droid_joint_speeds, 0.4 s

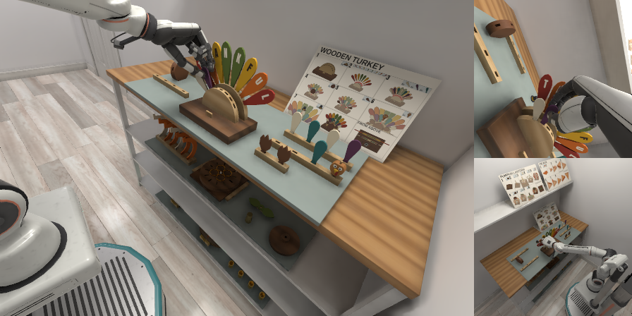R joints -30 -5 111 -76 39 32, 649 174 1027, 47 -41 -78, 86 42 30, 12, tips 23 69 172, 30 101 178, 7 103 177, -14 57 94, -31 56 85. Torso joints 335. Base. Camera 254 -458 1297, 54 54 -65, 77 -62 12

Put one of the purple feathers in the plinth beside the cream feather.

[0.00, -0.15, -0.10, 0.33, 0.11, -0.40, 0.91, 0.000, 0.000, 0.000, 0.000, 0.000, 0.000, -0.002, -0.006, -0.001, 0.000, 0.000, 0.000, 0.000, 0.000, 0.000, 0.000, 0.000, 0.000, 0.000]
